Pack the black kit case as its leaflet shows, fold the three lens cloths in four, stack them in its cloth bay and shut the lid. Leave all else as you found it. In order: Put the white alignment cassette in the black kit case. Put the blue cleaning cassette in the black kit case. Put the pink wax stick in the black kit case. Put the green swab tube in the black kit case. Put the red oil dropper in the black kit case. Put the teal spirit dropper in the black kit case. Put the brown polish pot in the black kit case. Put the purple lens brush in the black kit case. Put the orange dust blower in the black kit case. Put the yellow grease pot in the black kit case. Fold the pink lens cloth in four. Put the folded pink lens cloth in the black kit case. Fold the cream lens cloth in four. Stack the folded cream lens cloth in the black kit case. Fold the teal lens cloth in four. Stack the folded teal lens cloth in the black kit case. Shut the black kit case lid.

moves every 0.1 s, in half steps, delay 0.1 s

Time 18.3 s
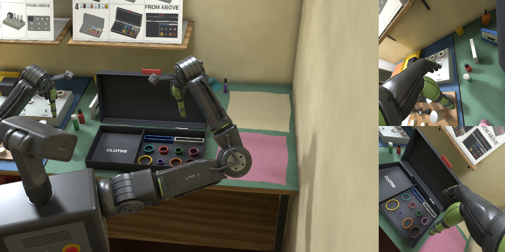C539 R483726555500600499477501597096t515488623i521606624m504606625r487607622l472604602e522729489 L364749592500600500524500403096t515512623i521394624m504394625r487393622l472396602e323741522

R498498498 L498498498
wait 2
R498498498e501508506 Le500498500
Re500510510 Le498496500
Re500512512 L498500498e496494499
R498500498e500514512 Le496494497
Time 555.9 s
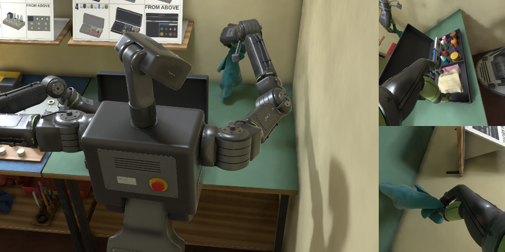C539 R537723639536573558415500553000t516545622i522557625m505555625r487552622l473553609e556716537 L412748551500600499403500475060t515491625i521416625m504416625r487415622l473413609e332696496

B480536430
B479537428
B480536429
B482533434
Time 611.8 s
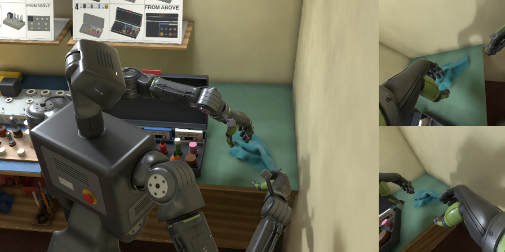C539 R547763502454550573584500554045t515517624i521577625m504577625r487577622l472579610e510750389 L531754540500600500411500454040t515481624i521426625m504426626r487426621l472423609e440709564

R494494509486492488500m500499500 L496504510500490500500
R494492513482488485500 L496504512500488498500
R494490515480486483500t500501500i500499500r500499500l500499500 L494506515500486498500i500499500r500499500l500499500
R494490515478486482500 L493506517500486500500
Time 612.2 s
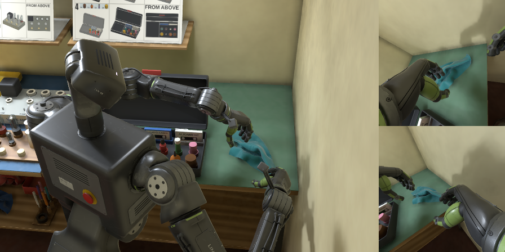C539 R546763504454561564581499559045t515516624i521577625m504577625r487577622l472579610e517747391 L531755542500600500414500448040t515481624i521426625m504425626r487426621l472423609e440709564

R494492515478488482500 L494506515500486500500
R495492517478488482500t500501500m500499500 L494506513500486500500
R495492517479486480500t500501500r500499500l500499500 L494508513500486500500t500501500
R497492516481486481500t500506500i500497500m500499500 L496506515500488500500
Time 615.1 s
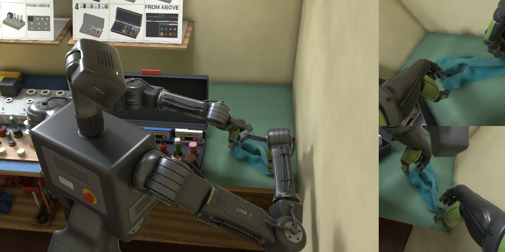C539 R557766524496600500527501596042t515518624i521576625m504576625r487576622l473578610e548736427 L531770556501600501446501416042t514481624i521425625m504424626r487424621l472423609e443717559

R504514511501490494500 L496508501500496500500
R501508506501494496500 L495504503500496500500
R499504504500496498500 L495502503
L498500500
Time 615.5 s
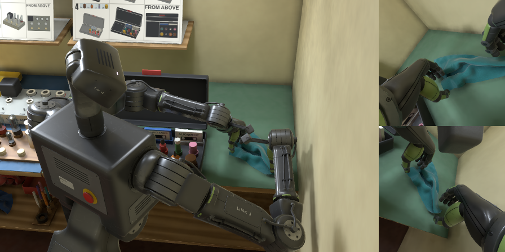C539 R559769527500600500521500598043t515518624i521576625m504576625r487576622l473578610e548737429 L531772556501600501449501414042t514481624i521425625m504424626r487424621l472423609e444718558

hold
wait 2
R498500500 L496498499t501501500i500499500l500499500
R498504500 L496500499
R498510500 L496504499
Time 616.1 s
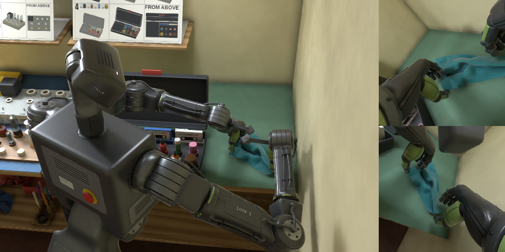C539 R559770527500600500520500598043t515518624i521576625m504576625r487576622l473578610e548737429 L531772556501600501449501414042t515482624i521424625m504424626r487424621l472422609e444718558

R498516498 L498506502
R500522498498502500500 L498508502
R500524498t500502500r500499500l500499500 L496510499
R500520498t500501500i500499500m500499500 L496510497
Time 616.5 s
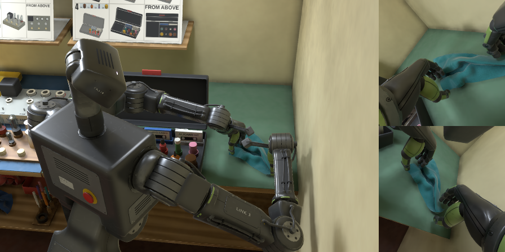C539 R559774527500600500521500598043t515518624i521576625m504576625r487576622l473578610e547738429 L531774557501600501449501414043t515482624i521424625m504424626r487424621l472422609e444719558

R498518498t500501500i501500500m500499500 L496510499
R498514498i500499500 L498508500498500500500
R498510498i500499500 L498508502
R500506498 L498504500
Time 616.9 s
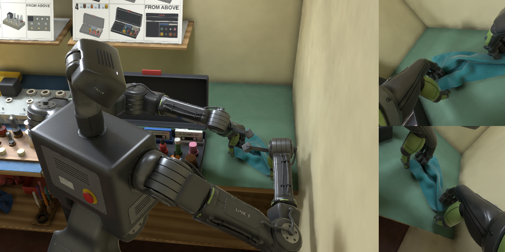C539 R559778526500600500521500598041t515519624i521575625m504575625r487575622l473577610e546740428 L531777557501600500449501414043t515482624i521424625m504424626r487424621l472422609e444720557

R498504500 L496502499
R498500500
hold
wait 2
Rt500510500i500490500m500489500r500489500l500490500
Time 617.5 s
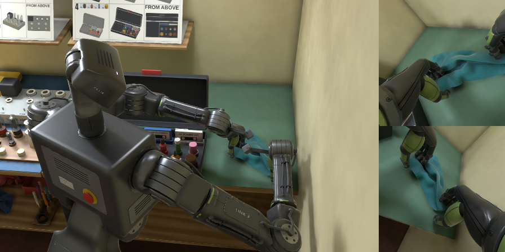C539 R560779526500600500521500598041t515519624i521574625m504575625r487575622l473577610e546740428 L531778557501600500449501414043t515482624i521424625m504424626r487424621l472422609e443721557

R496496497t500506499i500497500m500499500r500494500l500494500
Rt500504500i500497500m500497500l500498500
Rt500504500i500496500m500495500r500496500l500496500
R498498500t500502500m500495500r500496500
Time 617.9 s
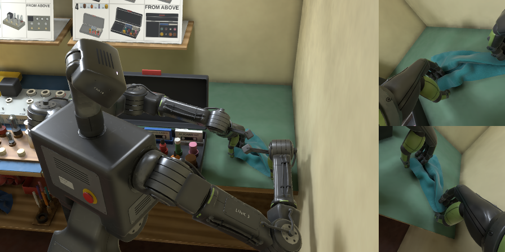C539 R560779526500600500521500598030t515525624i521570625m504571625r487569622l472572610e546740428 L531778557501600500449501414043t515482624i521424625m504424626r487424621l472422609e443721557

Rt500504500i500495500m500495500
Rt500507498i500496499m500498499r500495500l500494499
Rt501515496i500493498m500496499
Rt502520494i500490497m500495498r500496500l500496500
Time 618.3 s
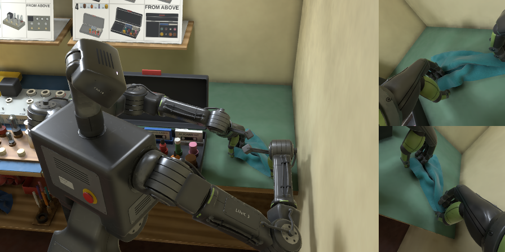C539 R560779526500600500521500598018t515531623i521563625m504565625r487563622l472565609e546740428 L531778557501600500449501414043t515482624i521424625m504424626r487424621l472422609e443721557

R496496497
Rt501510497i500494498m500496499r500497500l500498500
R498498498i499494499m500497500r500497500l500497500
Rt500507497i499494498
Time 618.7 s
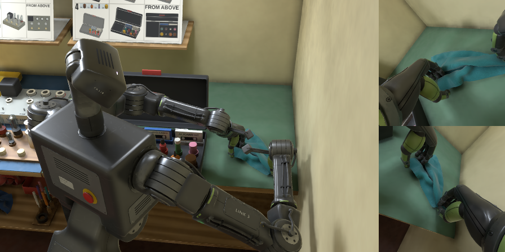C539 R559779526500600500521500598000t517544620i521558624m504559623r487559622l472561609e546740428 L531778557501600500449501414043t515482624i521424625m504424626r487424621l472422609e443721557

Rt500508497i499492498m500497500r500497500l500497500
hold
Rt501509497r500498500l501498500
Ri500491497m500497499r500498500l501498500
Rt501510496i500490497
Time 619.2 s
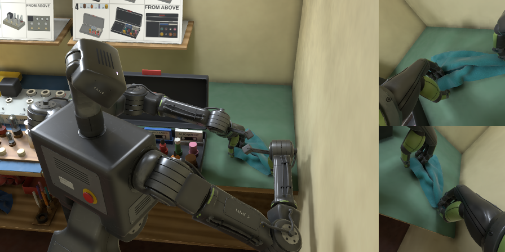C539 R560779526500600500521500598000t516545621i520558625m504557624r487556622l472558609e546740428 L531778557501600500449501414043t515482624i521424625m504424626r487424621l472422609e443721557

Rm500497499r500498500l500498500
hold
Rt501510496i499489496 L498500500
Rm501498500r500499500l500499500 L498504500
L498506500
Rt501511495m500497499l500499500 L498506500m500501500r500502500l500502500
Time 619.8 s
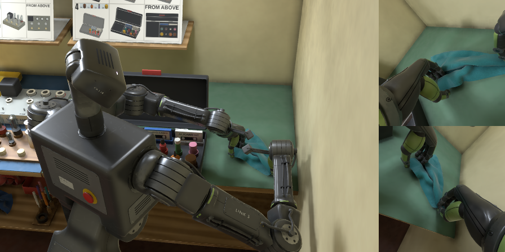C539 R560779525500600500521500598000t516545621i521557625m504555624r487553622l473555609e546740428 L531778557501600500449501414043t515482624i521424625m504424626r487424621l472422609e444721557

Rr500499500 L496504497t500495500i500503500m500502500r500506500l500506500
Lt500498500m500502500r500502500l500502500
L496502497500500500500t500497500i500502500r500505500l500505500
Li500503500m500503500r500501500l500501500
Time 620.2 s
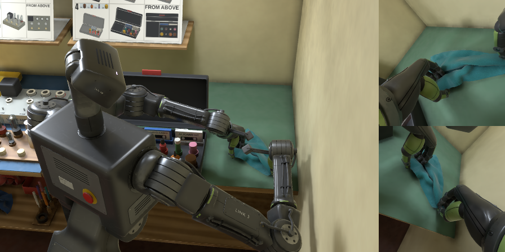C539 R560779525500600500521500598000t516545621i520557625m504554624r487552622l472554609e546740428 L531779557501600501449501414039t515479624i521425625m504426626r487428622l472426609e444722557

Lt500497500i500502500m500501500r500504500l500504500
L494500497t500499500i500503500m500503500r500501500l500501500
Lt500498500m500501500r500503500l500503500
L496500497i500503500m500503500r500501500l500501500
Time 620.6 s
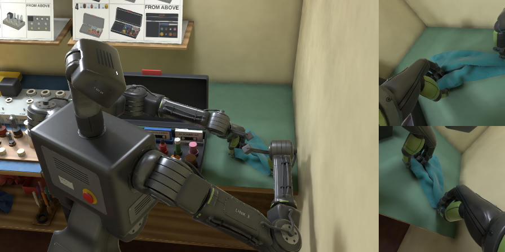C539 R560779526500600500521500598000t516545621i520557625m504554624r487552622l472554609e546740428 L531779557501600501449502414036t515478624i521426626m504428626r487431621l472429609e443722557

L496500497t500498500m500501500r500503500l500503500
L496500497500500500500t500494499i500504499m500502499
Lt500489498i500507499m500503499r500502500l500503500
L496500497t500489498m500504499r500502500
